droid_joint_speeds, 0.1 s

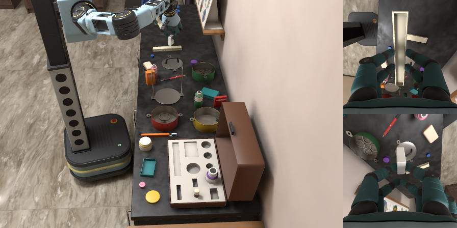R joints 119 61 -112 112 105 -71 -93, 482 -202 231, 19 23 -96, -77 64 0, 10, tips 19 -11 130, 19 15 131, -19 5 128, -19 -6 127. L joints 110 17 -104 89 -71 83 68, 466 20 208, 0 0 -100, 100 -1 0, 19, tips 18 18 131, 19 -17 131, -19 -17 130, -19 18 130. Torso joints 710. Base. Camera 57 -1588 1013, 21 71 -68, 96 -29 0

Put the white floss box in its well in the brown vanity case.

[0.00, -0.01, 0.00, 0.00, 0.00, 0.00, 0.02, 1.00, 0.000, 0.000, 0.000, 0.000, 0.000, 0.000, 0.000, 0.000, 0.000, 0.000, 0.000, 0.000, 0.00, 0.02, 0.00, 0.02, 0.00, 0.00, 0.00, 0.96, 0.000, 0.000, 0.000, 0.000, 0.000, 0.000, 0.000, 0.000, 0.000, 0.000, 0.000, 0.000, 0.000, -0.021, -0.161, -0.06]
